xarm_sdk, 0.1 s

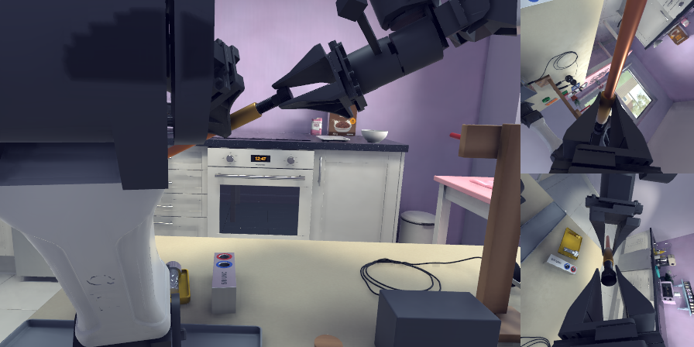R 284 170 305, 26 86 -44, 40 32 86, 27. L 319 255 259, 63 -66 -40, 65 17 74, 21. Camera -198 197 288, 98 0 -19, 1 -100 3
right.set_servo_cartesian([284.3, 169.8, 305.2, 116.9, -15.0, 155.6])
right.set_gripper_position(307)
left.set_servo_cartesian([318.6, 255.2, 258.9, 118.6, 32.7, 60.2])
left.set_gripper_position(242)

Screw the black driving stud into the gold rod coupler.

right.set_servo_cartesian([285.5, 163.4, 299.2, 117.2, 3.8, 165.2])
right.set_gripper_position(519)
left.set_servo_cartesian([318.6, 255.2, 258.9, 118.6, 32.6, 60.1])
left.set_gripper_position(128)
